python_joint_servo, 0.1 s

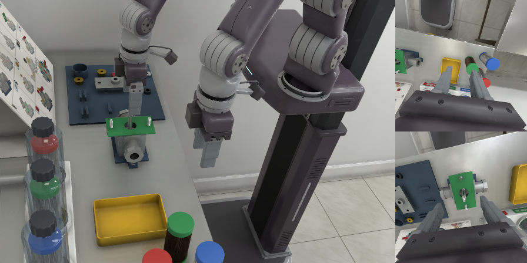R joints -32 40 18 81 0 40 32, 452 60 1014, 1 0 -100, 0 100 0, 86. L joints 31 19 5 117 0 39 -29, 356 367 1112, -1 0 -100, -2 100 0, 43. Torso joints 822. Base. Camera 607 945 1698, -28 -71 -65, -96 25 14
right.servo_j([-0.565, 0.704, 0.311, 1.413, -0.005, 0.698, 0.565])
right.gripper.move(0.086)
left.servo_j([0.536, 0.332, 0.088, 2.046, -0.009, 0.676, -0.514])
left.gripper.move(0.043)
torso.move(0.822)
base.move(0.000, 0.000, 0.000)

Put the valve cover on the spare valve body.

right.servo_j([-0.493, 0.649, 0.343, 1.482, -0.004, 0.654, 0.493])
right.gripper.move(0.082)
left.servo_j([0.535, 0.333, 0.088, 2.045, -0.009, 0.677, -0.512])
